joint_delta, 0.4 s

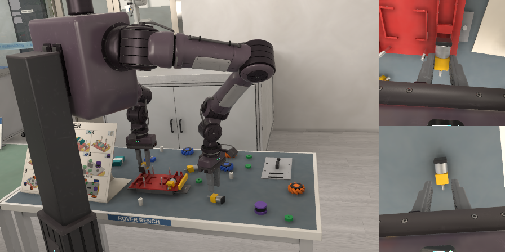R joints 77 40 -124 106 -50 -20 50, 351 -180 863, 0 0 -100, -98 -20 0, 31. L joints 79 36 -126 115 -53 -26 12, 298 145 885, 0 0 -100, -47 88 0, 23. Torso joints 885. Base. Camera -490 -967 1482, 65 69 -32, 70 -71 -9

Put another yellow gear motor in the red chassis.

R500500500499500502499513 L462605511515609501362477 B500500500
